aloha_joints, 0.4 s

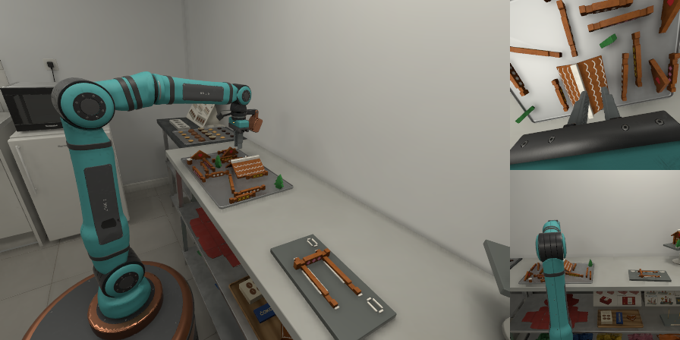R joints 6 -2 98 0 85 15, 629 -65 125, 0 -1 -100, 36 93 -1, 24. Camera -132 -738 473, 73 54 -42, 62 -79 5
[0.112, -0.042, 1.705, -0.007, 1.480, 0.255, 0.22]

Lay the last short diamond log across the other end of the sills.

[-0.062, 0.053, 1.613, -0.002, 1.468, 0.417, 0.22]
